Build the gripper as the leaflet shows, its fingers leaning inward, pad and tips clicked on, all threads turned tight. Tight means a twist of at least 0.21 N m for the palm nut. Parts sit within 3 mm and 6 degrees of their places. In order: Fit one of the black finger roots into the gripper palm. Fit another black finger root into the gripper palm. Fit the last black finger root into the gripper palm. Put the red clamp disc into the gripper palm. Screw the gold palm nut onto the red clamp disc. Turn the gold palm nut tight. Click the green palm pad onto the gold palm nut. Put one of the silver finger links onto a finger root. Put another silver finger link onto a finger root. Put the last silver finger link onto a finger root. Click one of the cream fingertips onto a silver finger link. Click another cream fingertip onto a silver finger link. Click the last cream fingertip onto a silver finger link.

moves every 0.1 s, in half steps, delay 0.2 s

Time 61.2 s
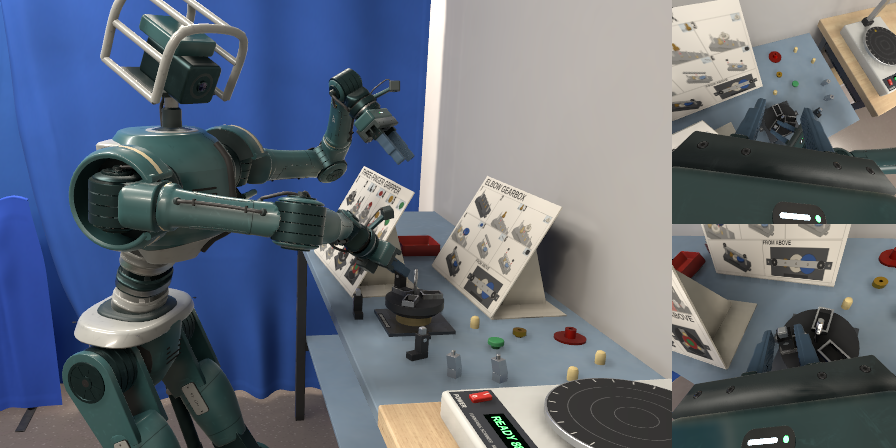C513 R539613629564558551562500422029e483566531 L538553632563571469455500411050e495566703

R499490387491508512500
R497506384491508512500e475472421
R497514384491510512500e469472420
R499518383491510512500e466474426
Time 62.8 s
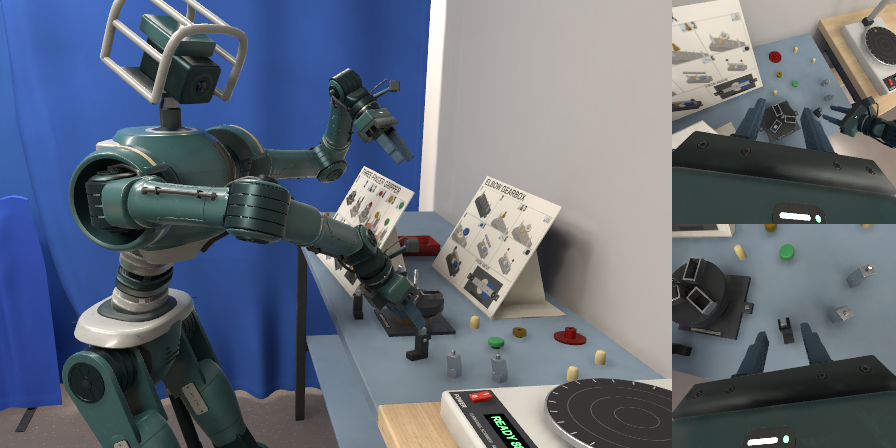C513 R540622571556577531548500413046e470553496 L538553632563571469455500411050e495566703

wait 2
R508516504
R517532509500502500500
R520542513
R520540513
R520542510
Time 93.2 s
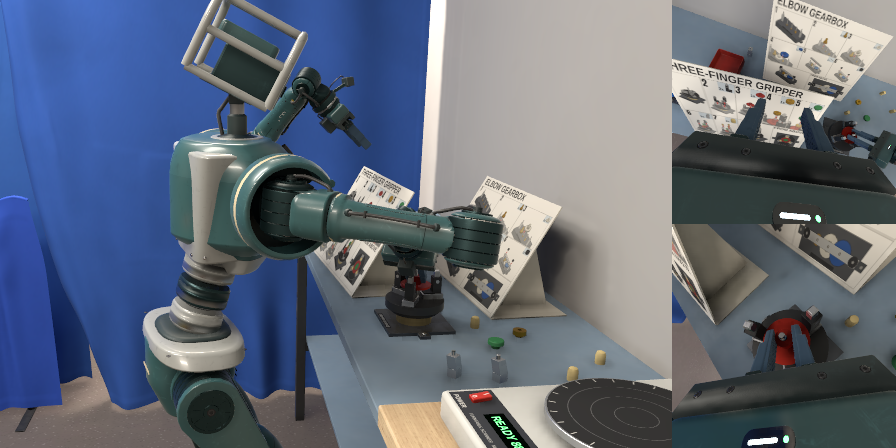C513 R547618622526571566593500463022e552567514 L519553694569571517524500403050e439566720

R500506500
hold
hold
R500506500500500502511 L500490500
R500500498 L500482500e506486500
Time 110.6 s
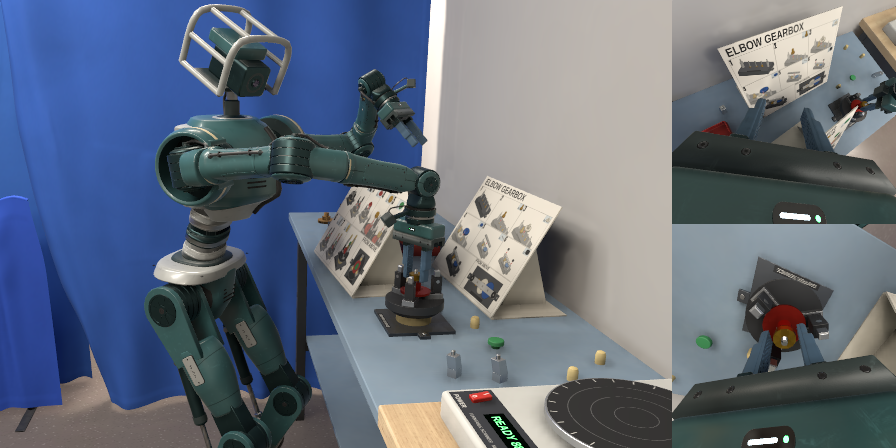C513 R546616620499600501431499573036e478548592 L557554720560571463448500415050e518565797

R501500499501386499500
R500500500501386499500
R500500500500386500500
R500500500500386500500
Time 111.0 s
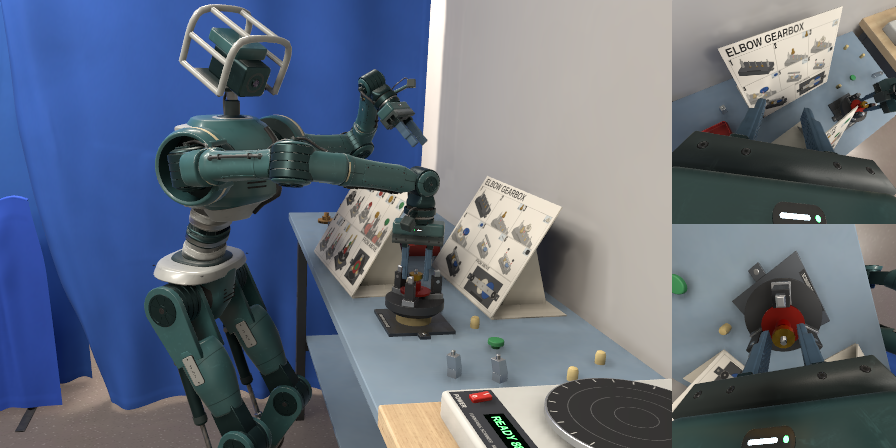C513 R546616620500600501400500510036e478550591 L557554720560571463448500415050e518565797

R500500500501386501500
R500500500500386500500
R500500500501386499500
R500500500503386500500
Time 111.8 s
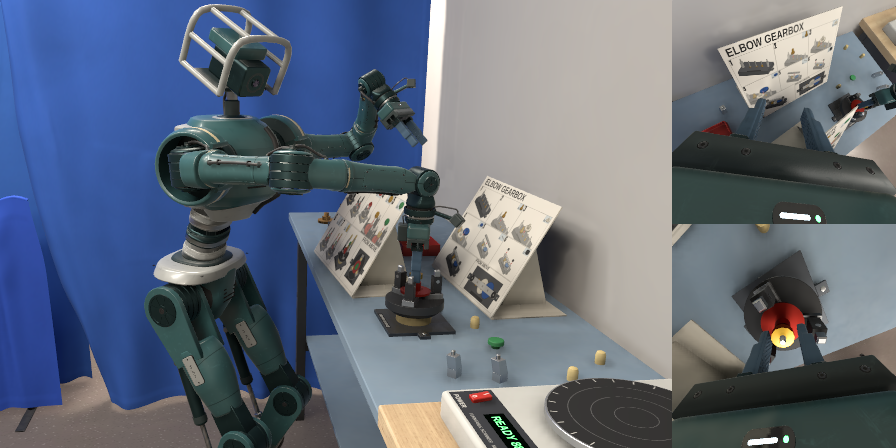C513 R546616620500600500497500400036e477554590 L557554720560571463448500415050e518565797

R500500500501386499500
R500500500503386500500
R500500500501386501500
R500500500500386500500
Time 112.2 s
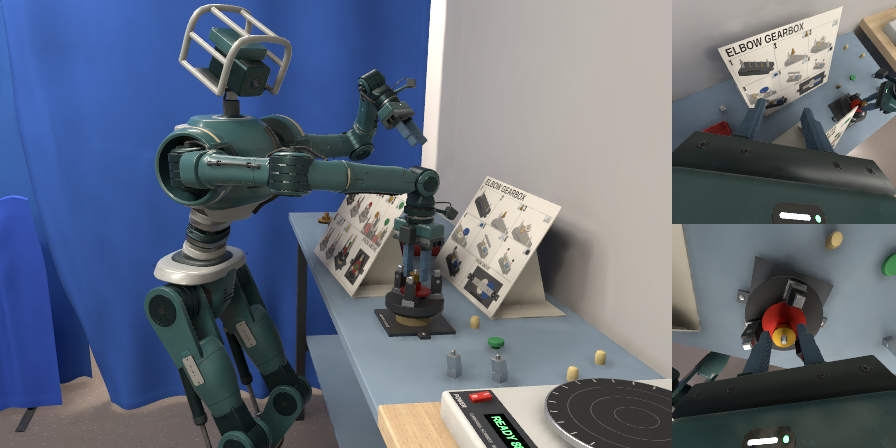C513 R546616620500600501571500430036e477555590 L557554720560570463448500415050e518565797

R500500500500384500500
R500500500500384500500
R500500500501386501500
R500500500501386501500
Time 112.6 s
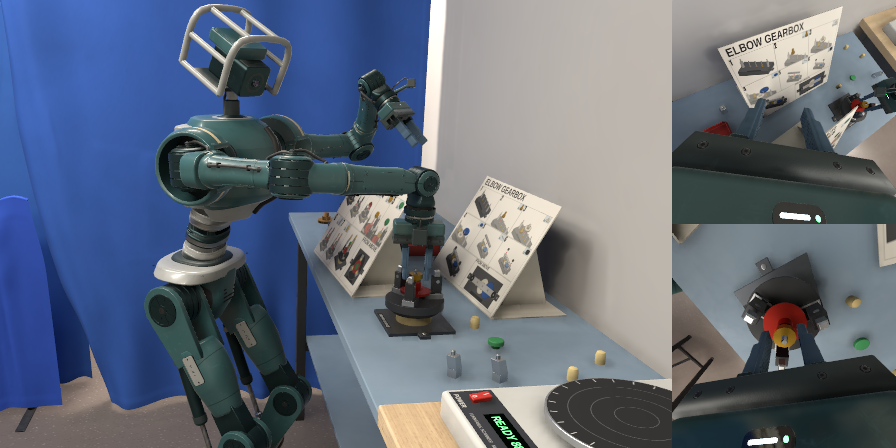C513 R546616620500600500600500505036e477556590 L557554720560570463448500415050e518565797

R500502500503386500500e500498500
R500500500501386499500
R500500500500386500500
R500500500500384500500
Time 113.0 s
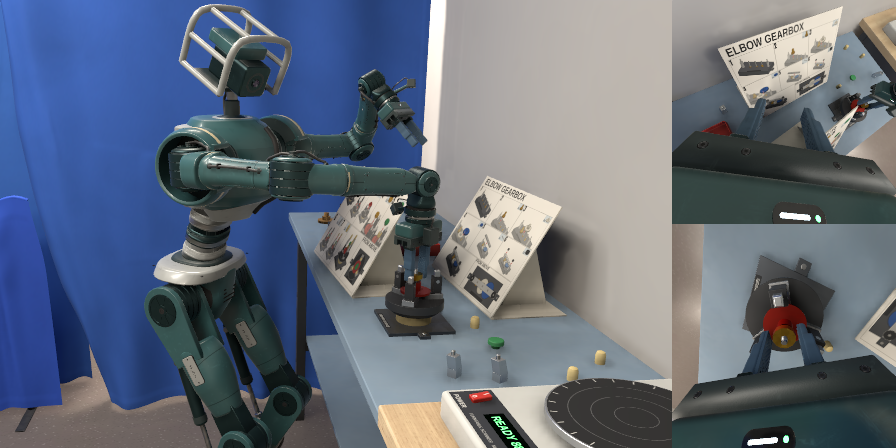C513 R546616620500600501565499576036e477557590 L557554720560570463448500415050e518565797

R500500500501386501500
R500500500500410500500
R500500500500454500500
hold
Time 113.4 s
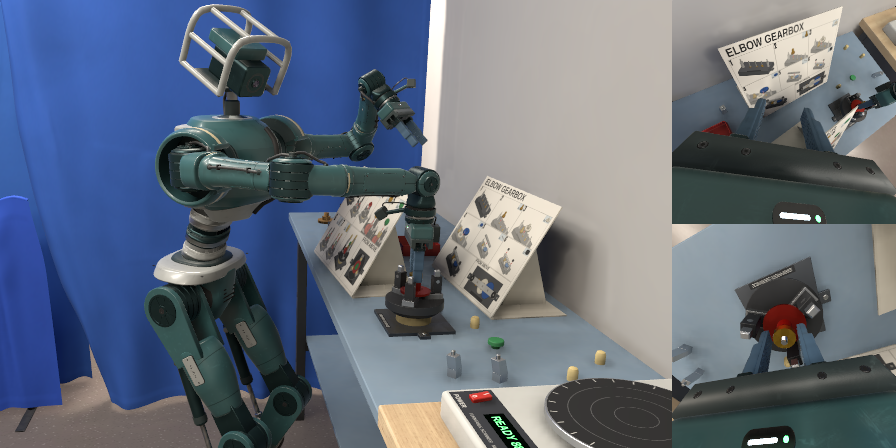C513 R546616620499600501489499599036e477557590 L557554720560570463448500415050e518565797

hold
R500500500500500500464
hold
hold
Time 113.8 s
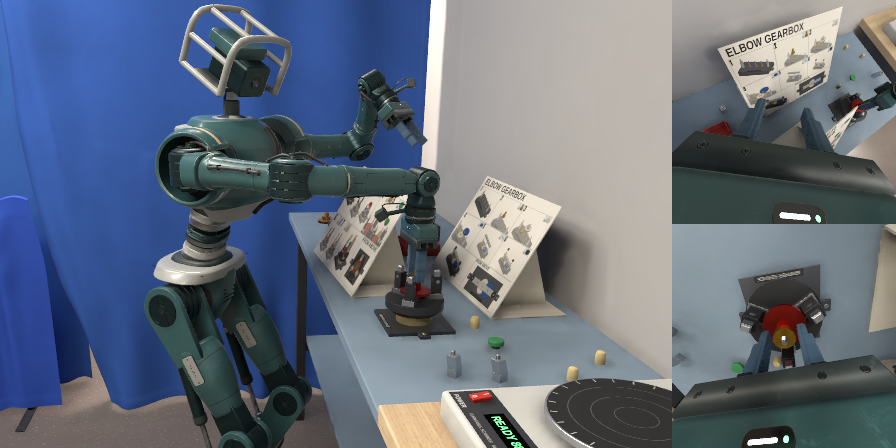C513 R546616620499600501478499597036e477558590 L557554720560570463448500415050e518565797

hold
R500500500500524500500
R500500500500564500500
R500500500500596500500
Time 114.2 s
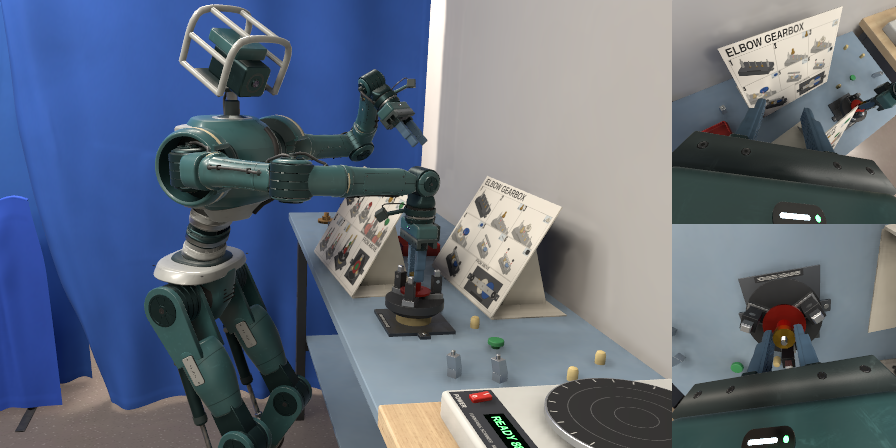C513 R546616620499600501479499598028e477558590 L557554720560570463448500415050e518565797

R500500500499606499500
R500500500497608500500
R500500500499608501500e499490501
R499500499500608500500
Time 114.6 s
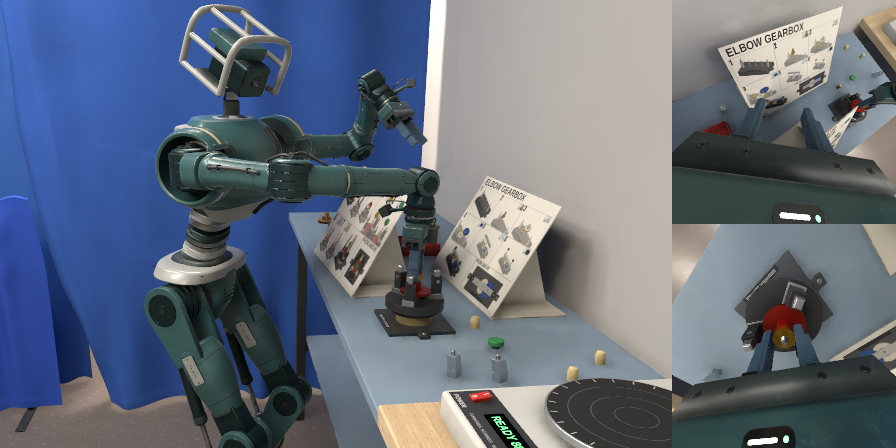C513 R546616620500600501543499590028e477558590 L557554720560570463448500415050e518565797

R499500499499606501500
R499500499499606501500
R499500499499608501500
R499500499499608501500
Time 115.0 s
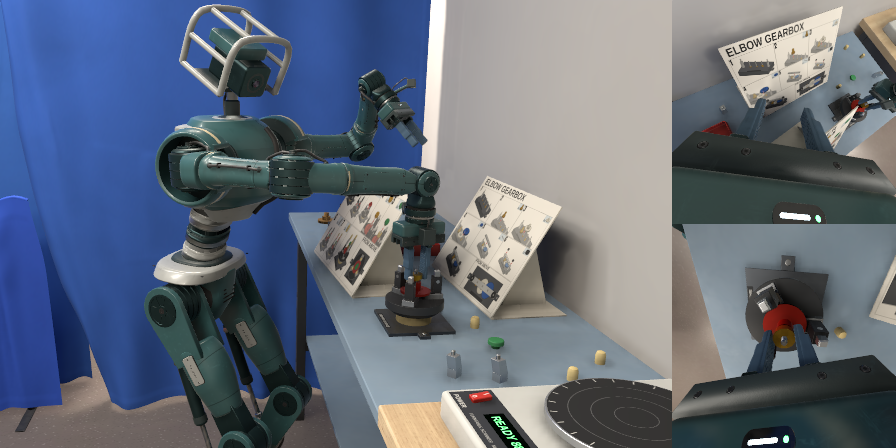C513 R546616620500600501594500535028e477556590 L557554720560571463448500415050e518565797

R499500499499608501500
R499500499499608501500
R497500497499608501500
R497500497499606501500e497488500
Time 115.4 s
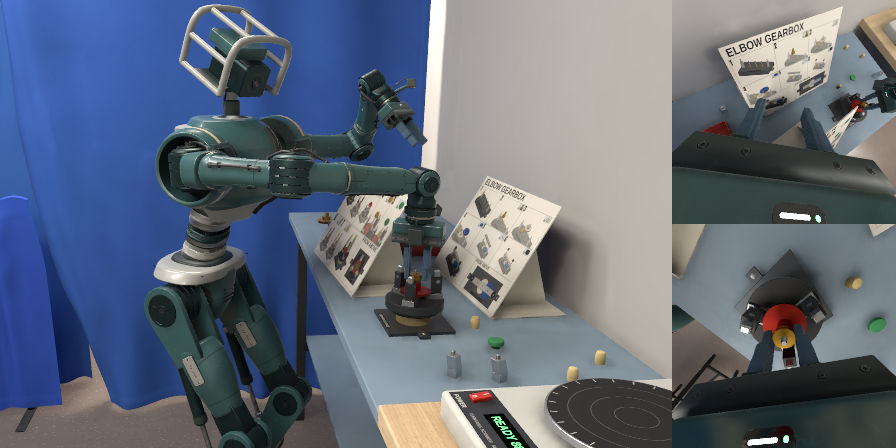C513 R546616620500600501591501459028e477556590 L557554720560571463448500415050e518565797

R497500497499606501500
R496500498497608500500
R497500500497608500500
R499500499499608501500
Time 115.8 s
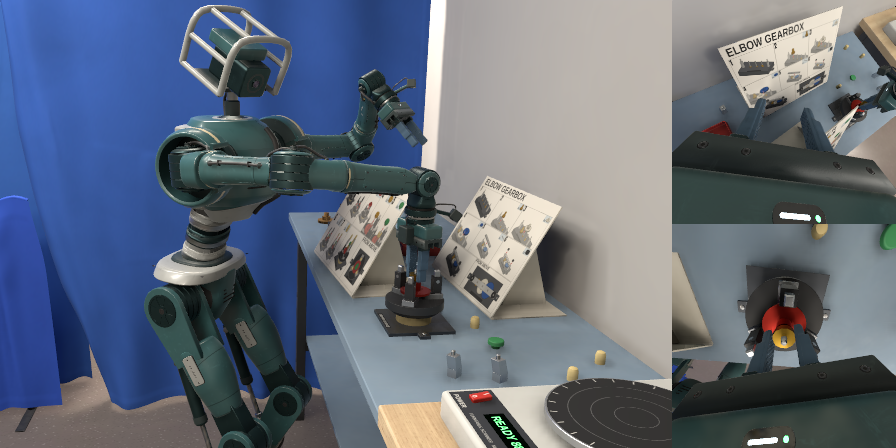C513 R546616620500600501537501407028e477554590 L557554720560571463448500415050e518565797

R499500499500608500500
R499500499500606500500
R499500499499606501500
R499500499499608501500e501486504
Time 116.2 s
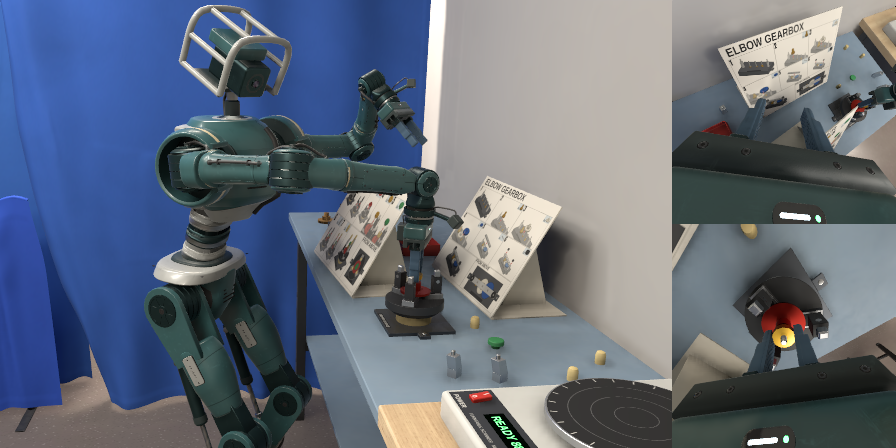C513 R546617620500600501462501408027e477553590 L557554720560571463448500415050e518565797

R499500499499608501500
R499500499499608501500
R499500499499608501500
R499500499499608501500
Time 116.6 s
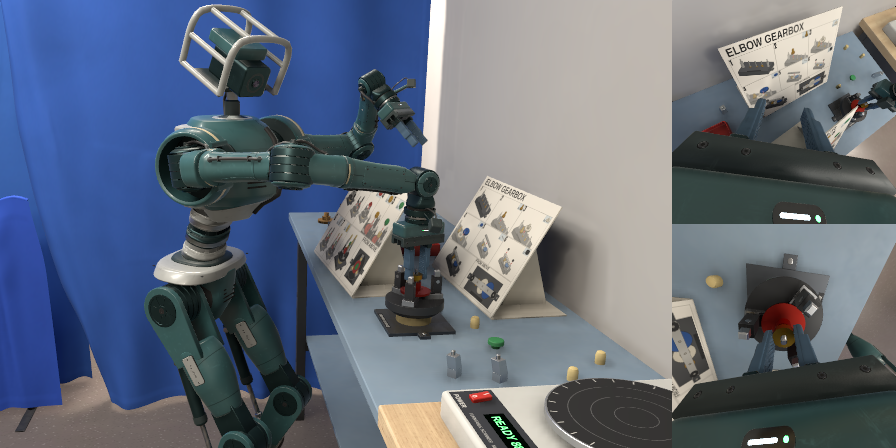C513 R546617620500600501408501460027e477551591 L557554720560570463448500415050e518565797

R497500497499608501500
R497500497499606501500
R497500497499606501500
R497500497499584501500
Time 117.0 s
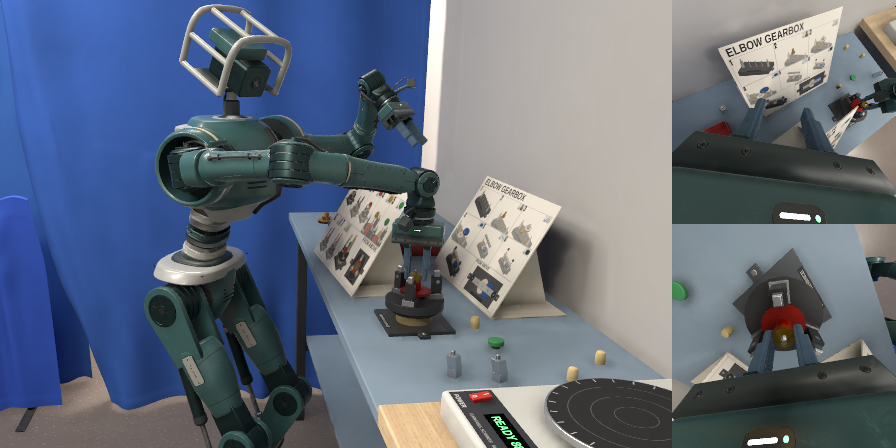C513 R546617620501600501406500535027e477550591 L557554720560571463448500415050e518565797

R497500497499544501500
hold
hold
R497500497500500503510
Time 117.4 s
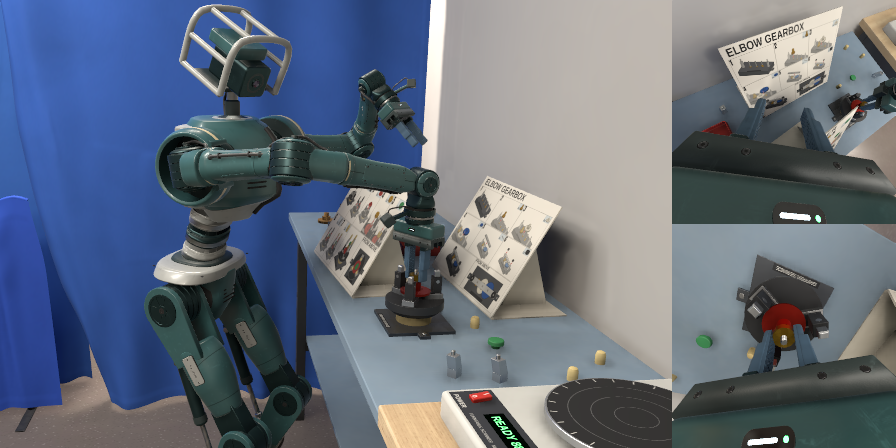C513 R546617620501600501433500575027e477549591 L557554720560571463448500415050e518565797

hold
hold
hold
R500500500500492500500
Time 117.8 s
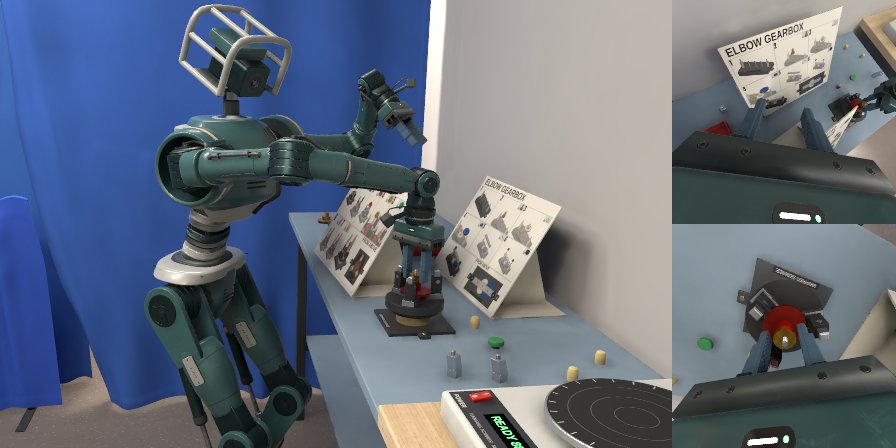C513 R546617620500600501434499575037e477549591 L557554720560570463448500415050e518565797

R500500500500454500500
R500500500500412500500
R501500501500390500500
R500500500501386499500
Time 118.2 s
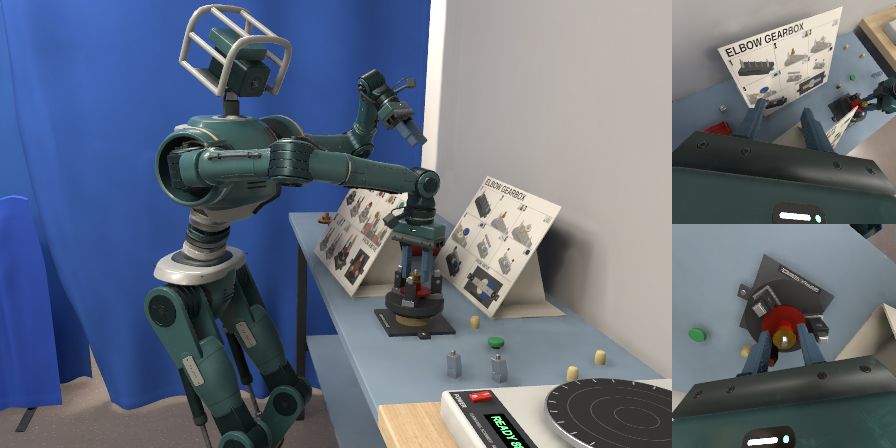C513 R546617620499600501419499559037e478549591 L557554720560570463448500415050e518565797

R500500500501386499500e497502497
R499500499500386500500
R500500503500386500500
R499500501501386501500
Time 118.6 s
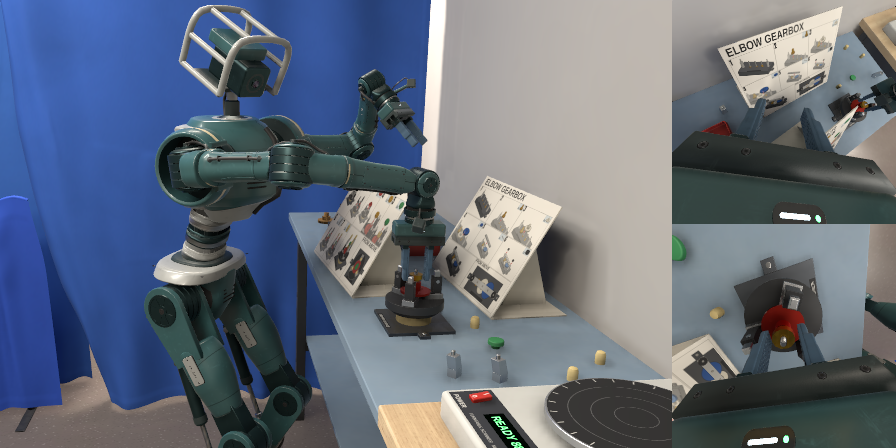C513 R546617620500600501402500481037e477551591 L557554720560570463448500415050e518565797

R500500500501384501500
R501500499501386499500
R500500500501386499500
R500500500501386499500
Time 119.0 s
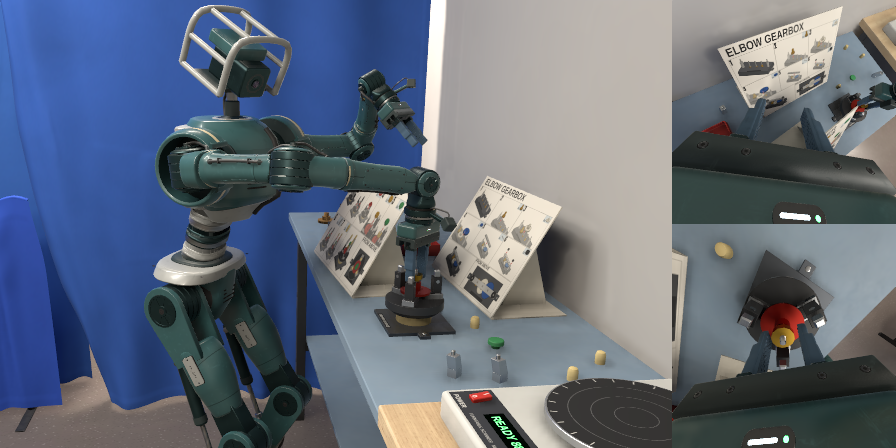C513 R546617620499600501447500415037e478553591 L557554720560570463448500415050e519565797

R500500500500386500500
R500500500500386500500
R501500501500384500500
R500500500501384501500
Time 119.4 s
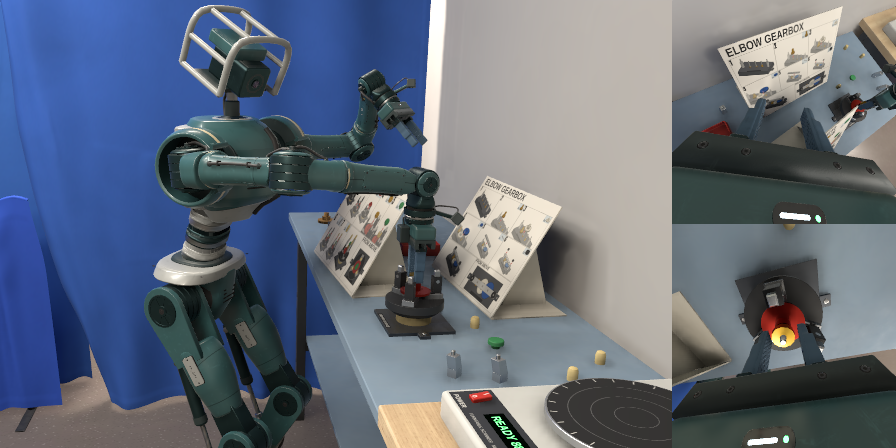C513 R546617620500600500526501403037e477554590 L557554720560570463448500415050e519565797

R500500500501384501500e501502501
R500500500501386499500
R500500500501386499500
R500500500501386501500
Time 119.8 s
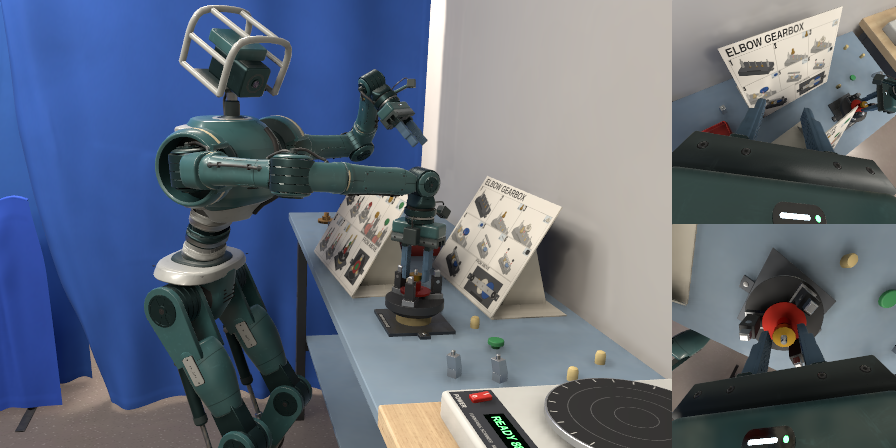C513 R546617620499600500589501454037e477556590 L557554720560571463448500415050e519565797

R500500500501386501500
R501500501501386499500
R500500500501386499500
R500500500500386500500
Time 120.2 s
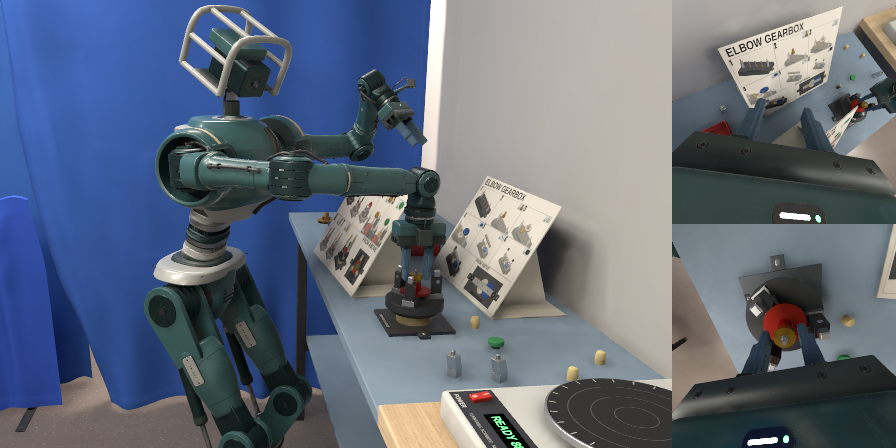C513 R546617620500600501594500533037e477557590 L557554720560571463448500415050e518565797

R500500500500386500500e501496501
R500500500500384500500
R500500500500384500500
R500502500501394501500
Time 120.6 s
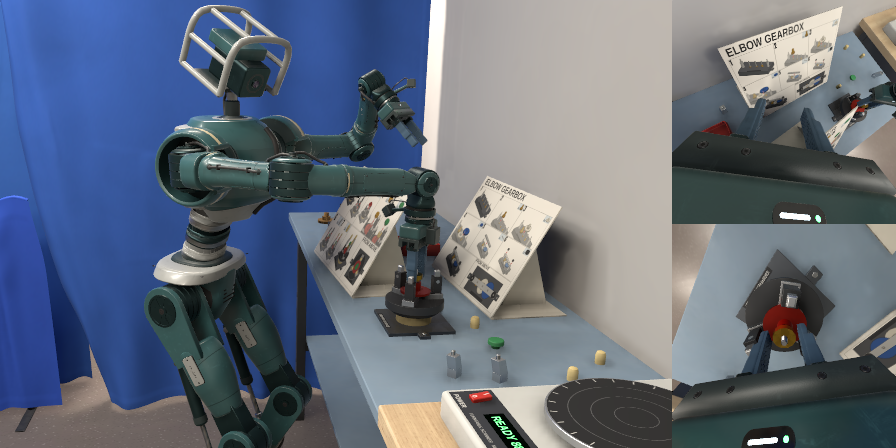C513 R546617620500600501540499592037e477557590 L557554720560571463448500415050e518565797

R500500500501432501500
R500500500
hold
R500500500500500500463
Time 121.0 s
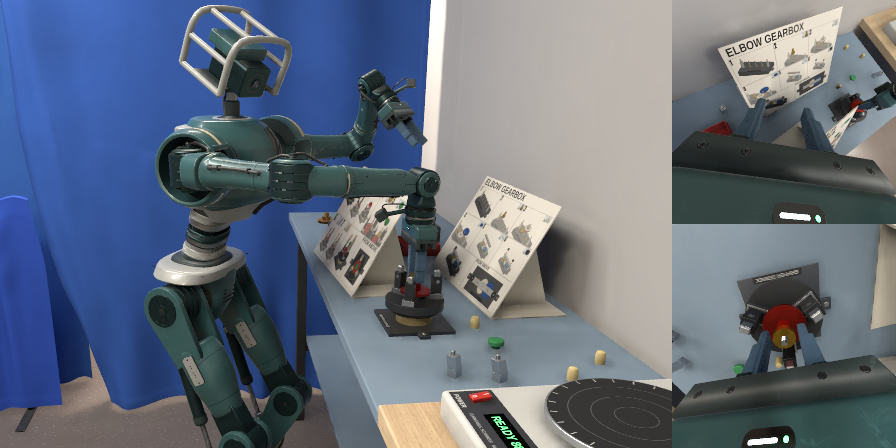C513 R546617620499600501480499598037e477558590 L557554720560571463448500415050e519565797

hold
hold
hold
R500500500500508500500
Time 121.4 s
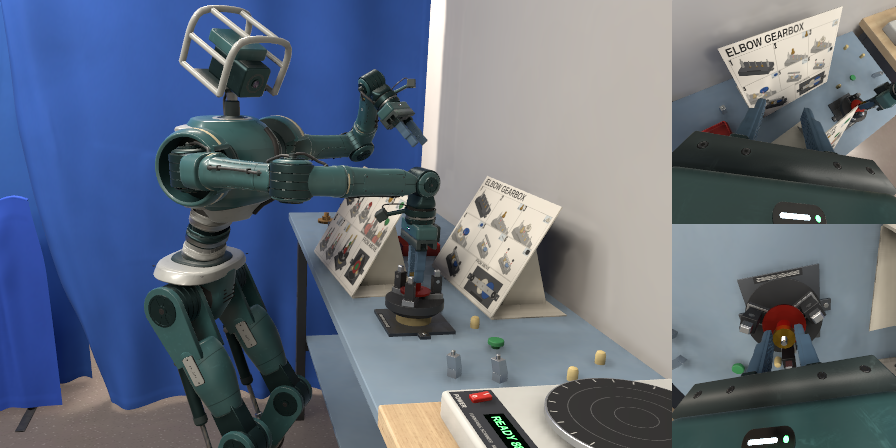C513 R546617620499600501480499598029e477558590 L557554720560570463448500415050e519565797

R500500500499546499500
R500500500499588499500
R500500500500610500500
R500500500499614501500
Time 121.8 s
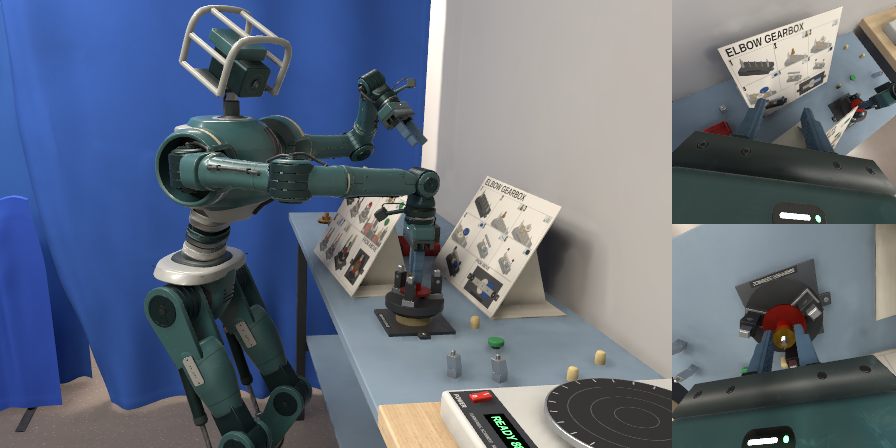C513 R546617620500600501501499600029e477558590 L557554720560570463448500415050e519565797

R499500499499614501500
R499500499499614501500e501492501
R499500499497614500500
R499500499497616500500
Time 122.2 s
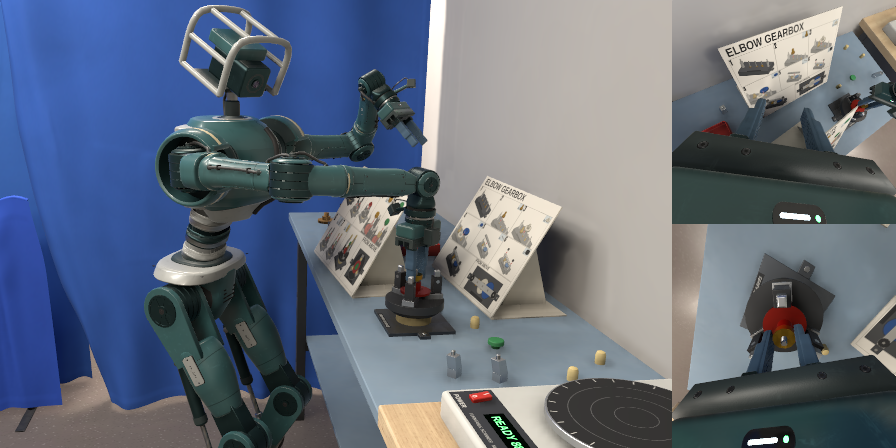C513 R546617620500600501573499568029e477558590 L557554720560571463448500415050e518565797

R499500499499616501500
R499500499499616501500
R499500499499614501500
R499500499499614501500e499490501
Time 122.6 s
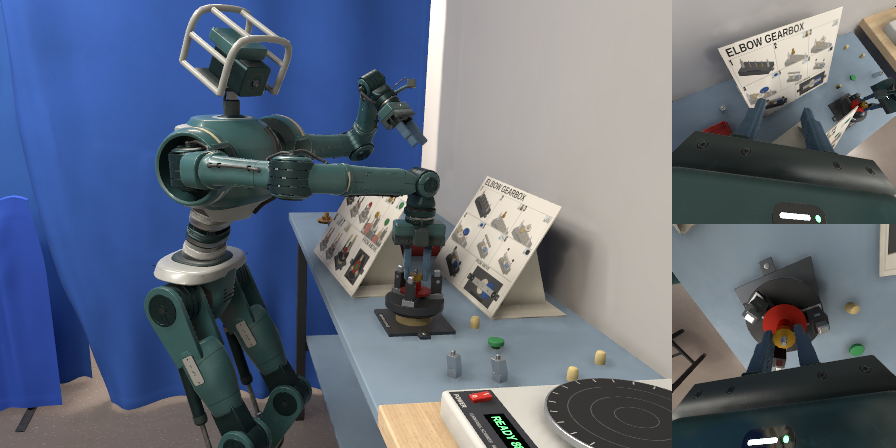C513 R546617620500600501600500492029e477556590 L557554720560571463448500415050e518565797

R499500499499614501500
R497500497499614501500
R496500498499616501500
R496500498499616501500
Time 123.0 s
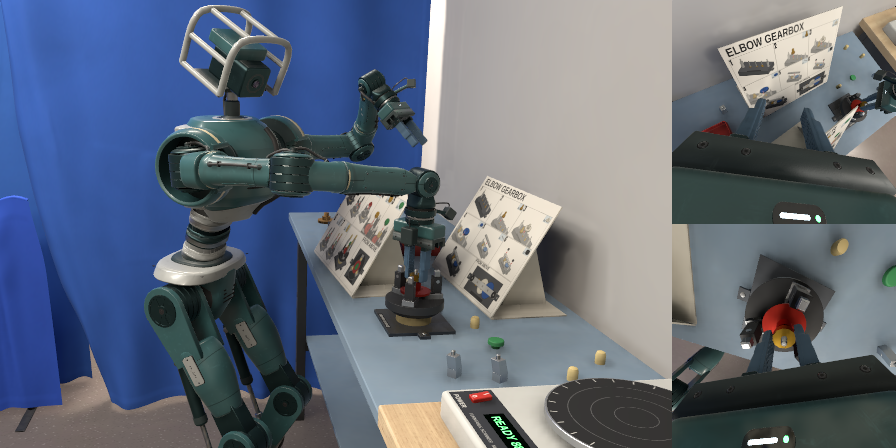C513 R546617620500600501562501422029e477555590 L557554720560571463448500415050e518565797

R497500500499614501500
R500500500500614500500e503488503
R501500499500614500500
R501500499497614500500
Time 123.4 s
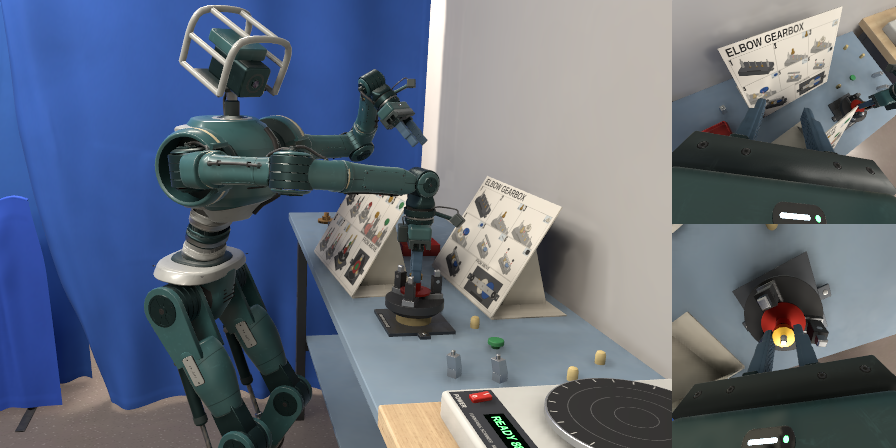C513 R545617620500600501485501401027e477554590 L557554720560570463448500415050e519565797

R500500497497614500500
R500500497499616501500
R500500497499616501500
R500500497499616501500
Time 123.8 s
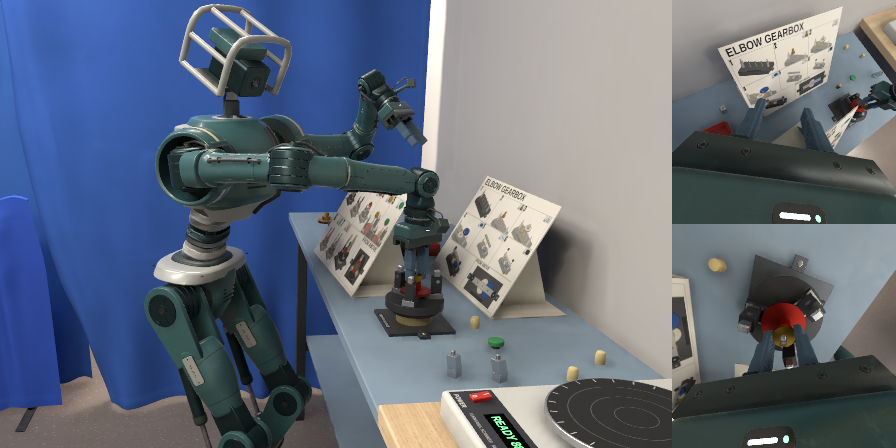C513 R546617620500600501418501443027e477552590 L557554720560571463448500415050e518565797

R499500496499614501500
R499500496497614503500
R497500497497616503500e500484506
R497500497499608501500
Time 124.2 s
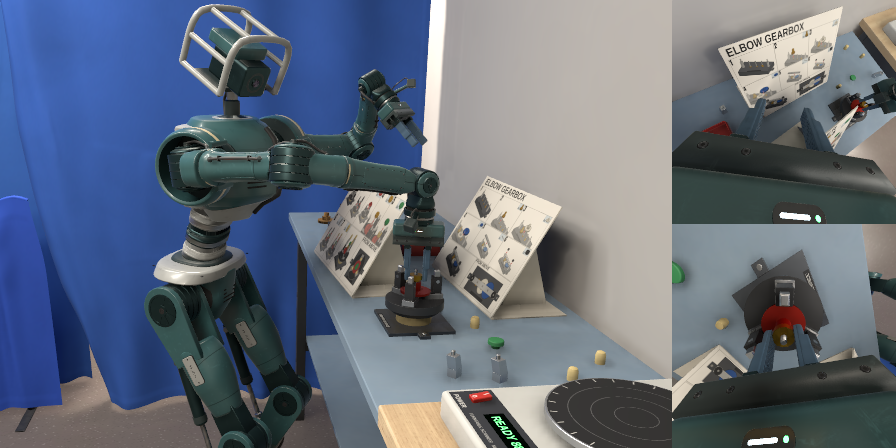C513 R546617620501600501402500522027e477551591 L557554720560571463448500415050e518565797

R497500497499568501500
R496500496499528501500
hold
hold
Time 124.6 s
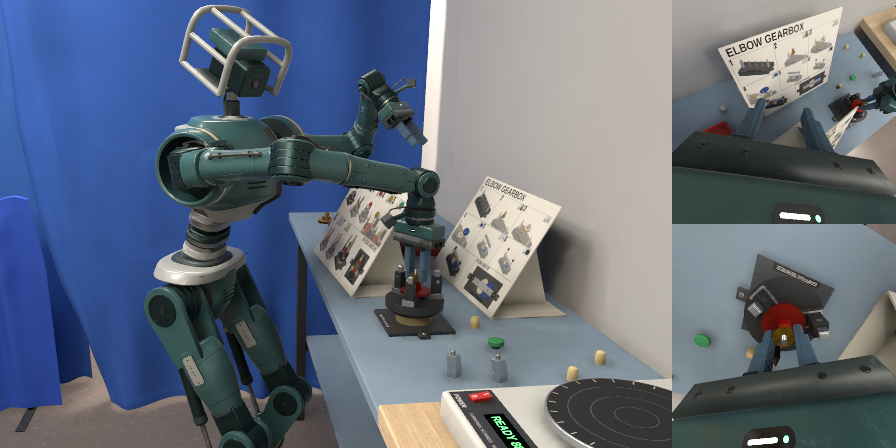C513 R546617620501600501433500574027e478549591 L558554720560571463448500415050e518565797

R497500497499498501510
hold
hold
hold
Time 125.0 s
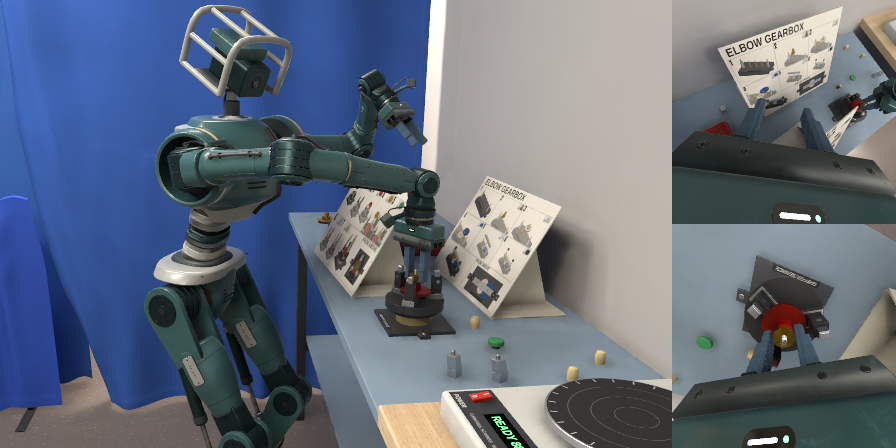C513 R546617620500600501434500575034e478549591 L557554720560570463448500415050e518565797

R499500501500492500500
R499500501501454501500
R500500500501414501500
R500500500500390500500
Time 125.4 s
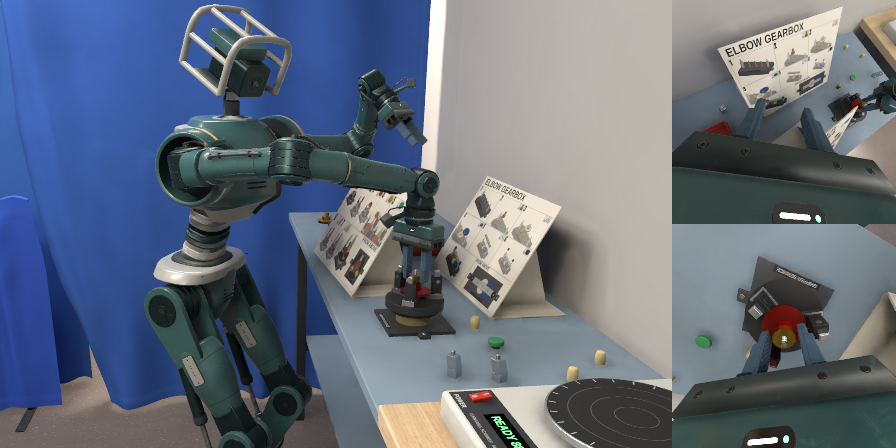C513 R546617620500600501430500571037e478549591 L557554720560570463448500415050e518565797

R500500500500386500500
R500500500500386500500
R500500500501386499500
R500500500503386500500
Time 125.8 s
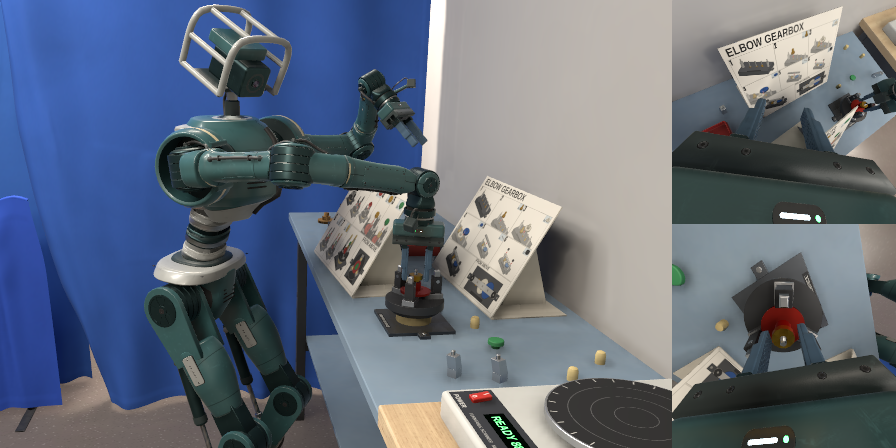C513 R546617620500600500400500502037e478551591 L557554720560570463448500415050e518565797

R500500500500384500500
R500500500500384500500
R500500500500386500500
R500500500500386500500e500500500
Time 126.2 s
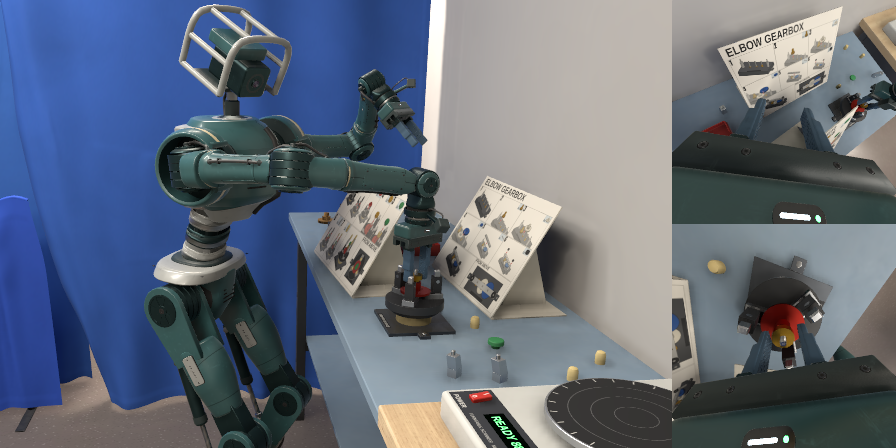C513 R546617620500600500431500428037e477553590 L557554720560571463448500415050e518565797

R500500500503386500500
R501500501503384500500
R500502500500386500500
R500500500500386500500
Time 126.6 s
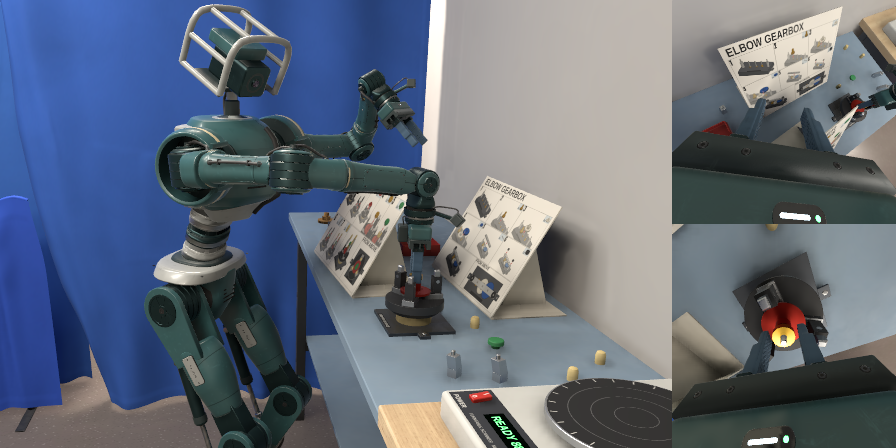C513 R546617620500600501506501400037e477554590 L557554720560570463448500415050e518565797

R500500500500386500500
R500500500503386500500
R500500500503384500500
R500500500500384500500
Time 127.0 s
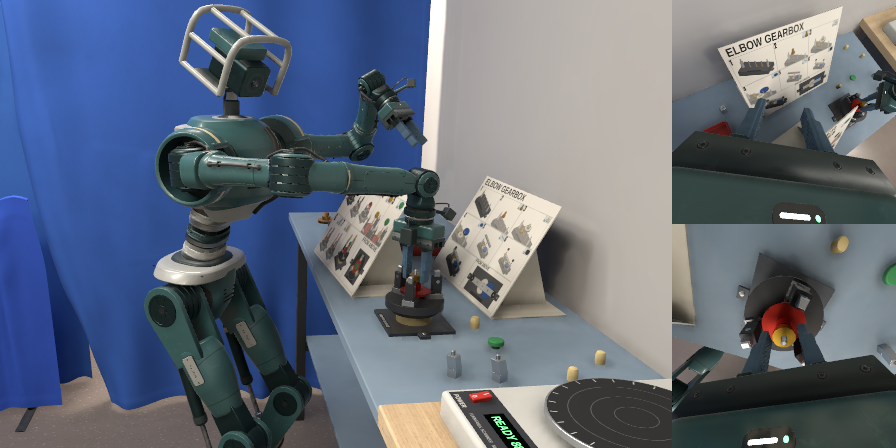C513 R546617620500600500577500436037e477555590 L557554720560570463448500415050e518565797

R500500500500386500500
R500500500500386500500
R500500500503386500500
R500500500501386501500e497498500
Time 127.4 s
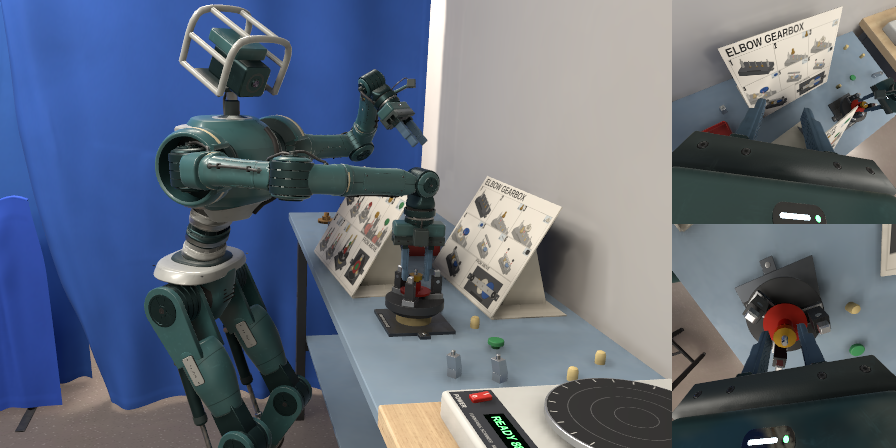C513 R546617620500600500599500513037e477557590 L557554720560570463448500415050e518565797

R500500500500386500500
R500500500500386500500
R500500500500386500500
R500500500501384501500
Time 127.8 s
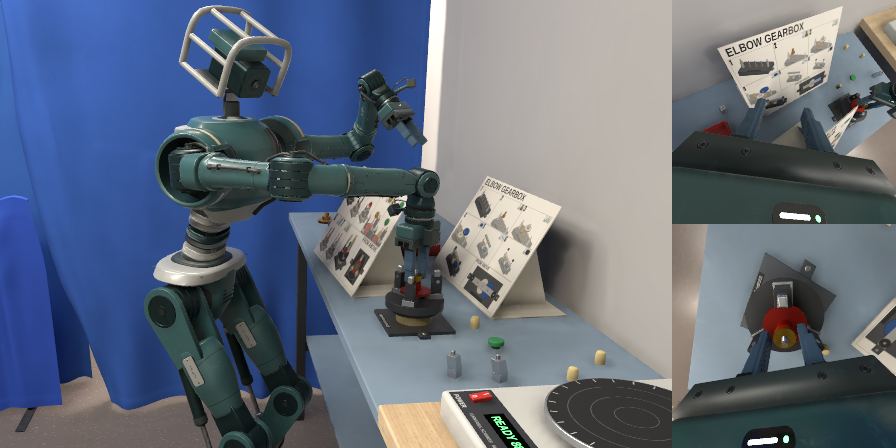C513 R546617620500600500558500581037e477557590 L557554720560571463448500415050e519565796

R500500500501392501500
R500500500501432499500
R500500500501474499500
R500500500500496500500
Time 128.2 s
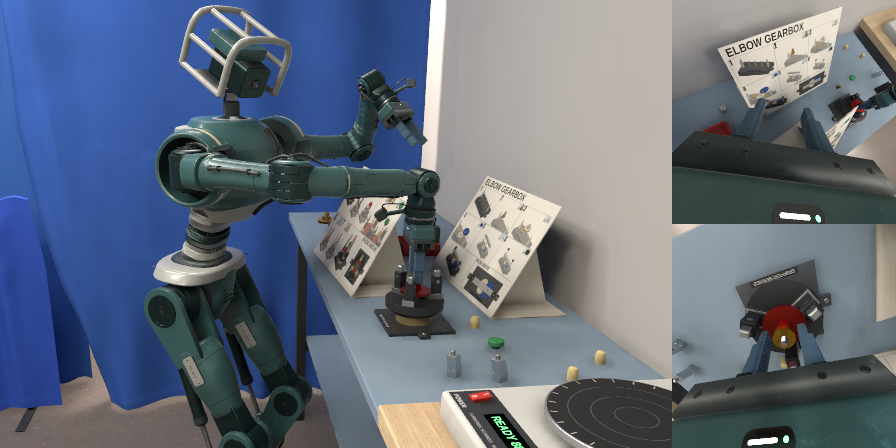C513 R546617620499600501484499599037e477558590 L557554720560570463448500415050e519565796

R500500500499500501463
hold
hold
hold
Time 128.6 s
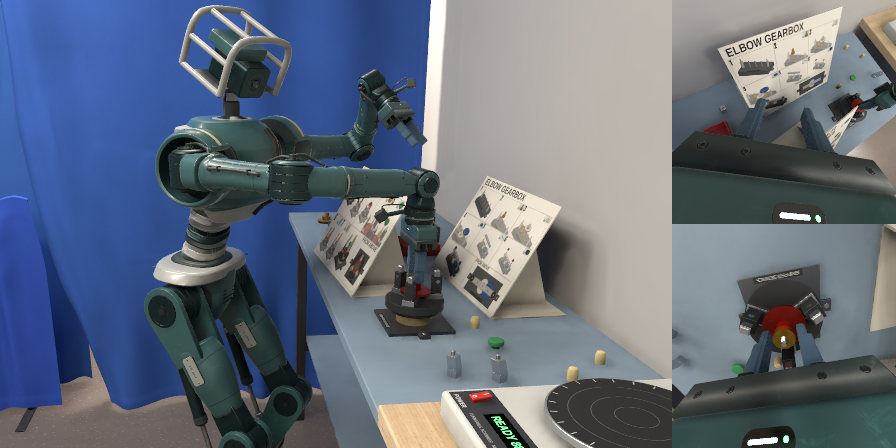C513 R546617620499600500479499598030e477558590 L557554720560571463448500415050e519565796

R500500500500508500500
R500500500500546500500
R500500500500588500500
R500500500499610499500e499494499
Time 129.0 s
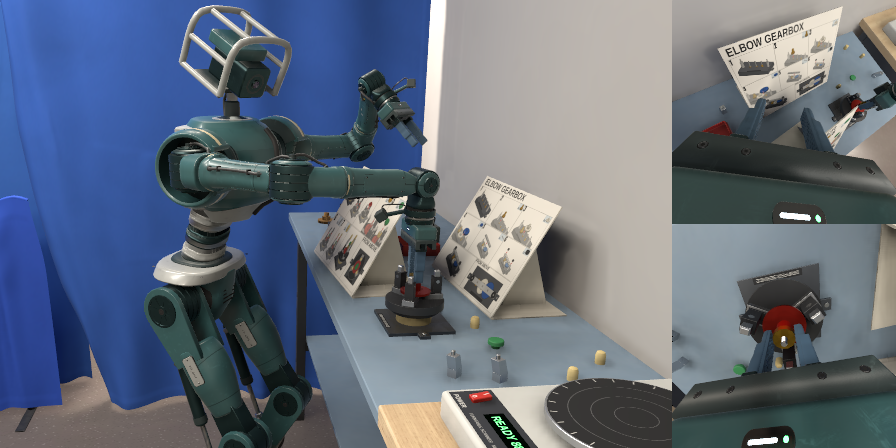C513 R546617620499600500485499599029e477558590 L557554720560571463448500415050e519565796

R500500500499614499500
R501500499500614500500
R500500497499614501500
R500500497499614501500e503492503
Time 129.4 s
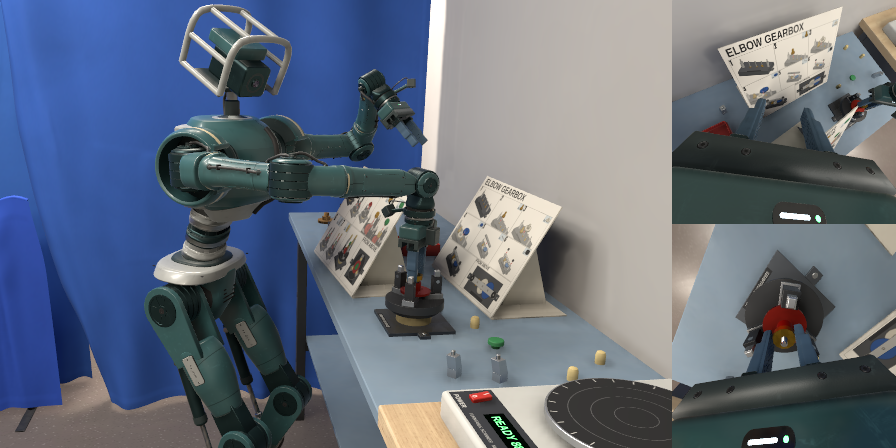C513 R546617620500600501558499582029e477558589 L557554720560570463448500415050e518565797

R500500497497616500500
R500500497497616500500
R499500499499614501500
R497500497499614501500
